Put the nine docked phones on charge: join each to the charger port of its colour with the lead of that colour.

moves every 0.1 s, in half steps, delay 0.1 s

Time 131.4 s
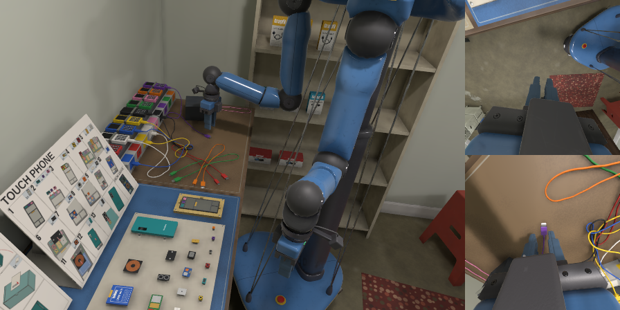C533 R491682580500600500453500412024e569635566 L547669387500600500549500587013e583635454

R493516503500508500500
R487532505500516500500
R484544509500520502500
R484550509500518502500
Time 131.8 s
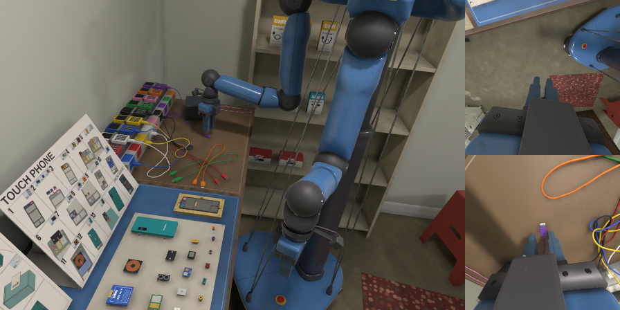C533 R489686581500600500446500416024e568635566 L547669387500600500549500587013e583635454

R489540504500512500500
R496524501500504500475
R500510500
hold
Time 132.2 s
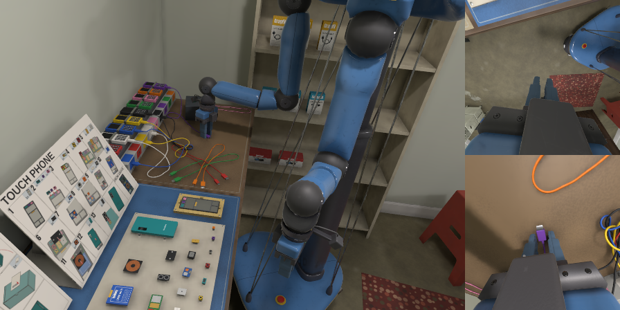C533 R487694582500600500440500420024e566636567 L547669387500600500549500587013e583635454

R502500498
hold
hold
R500496500
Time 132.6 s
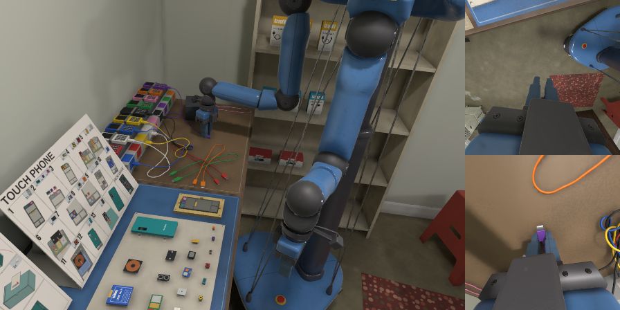C533 R488694582500600500440500420014e566635567 L547669387500600500549500587013e583635454

R500480502500502500500
R497460505500508500500
R486448517500530500500
R473444529500556500500
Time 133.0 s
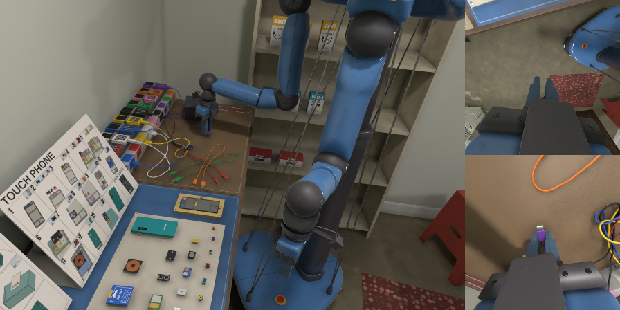C533 R487688583500600500435500424014e566636567 L547669387500600500549500587013e583635454

R463438539500576500500
R456434548500588498500
R454444551500596498500
R456462551500598500500
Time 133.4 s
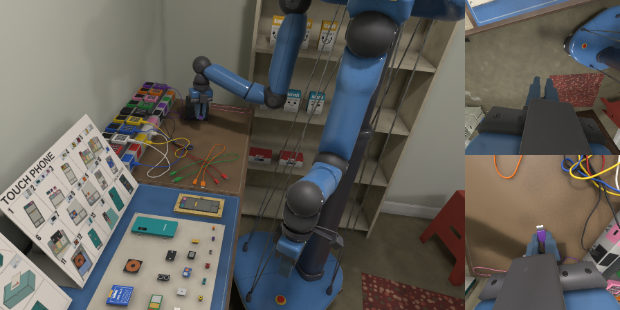C533 R478674592500600500403500475014e554636569 L547669387500600500549500587013e583635454

R456482551500596500500
R456494549500596500500
R454498549502598500500
R454500551502598500500
